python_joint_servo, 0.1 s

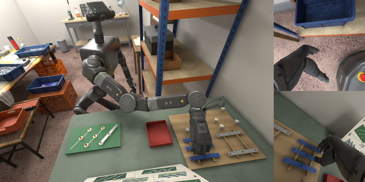R joints 72 33 -28 49 5 -96 67, 628 -522 911, 0 1 -100, 20 -98 -1, 25, tips 15 27 125, 21 67 125, 4 67 126, -13 68 121, -27 69 110. L joints -1 42 -62 47 56 -7 65, 103 400 348, -26 -48 -84, -57 -62 53, 96, tips 15 12 123, 21 -106 124, 4 -106 125, -13 -107 122, -28 -104 102. Torso joints 239. Base. Camera 428 -822 1472, -16 75 -65, 99 15 -6
right.servo_j([1.264, 0.568, -0.484, 0.851, 0.086, -1.683, 1.166])
right.gripper.move(0.025)
right.move_thumb(0.015, 0.027, 0.125)
right.move_index(0.021, 0.067, 0.125)
right.move_middle(0.004, 0.067, 0.126)
right.move_ring(-0.013, 0.068, 0.121)
right.move_little(-0.027, 0.069, 0.110)
left.servo_j([-0.022, 0.730, -1.078, 0.828, 0.983, -0.115, 1.133])
left.gripper.move(0.096)
left.move_thumb(0.015, 0.012, 0.123)
left.move_index(0.021, -0.106, 0.124)
left.move_middle(0.004, -0.106, 0.125)
left.move_ring(-0.013, -0.107, 0.122)
left.move_little(-0.028, -0.104, 0.102)
torso.move(0.239)
base.move(0.000, 0.000, 0.000)

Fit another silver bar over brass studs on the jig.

right.servo_j([1.261, 0.570, -0.483, 0.858, 0.086, -1.686, 1.167])
right.move_thumb(0.015, 0.026, 0.124)
right.move_index(0.021, 0.067, 0.126)
left.servo_j([-0.022, 0.730, -1.081, 0.827, 0.986, -0.113, 1.133])
base.move(0.050, -0.010, 0.083)
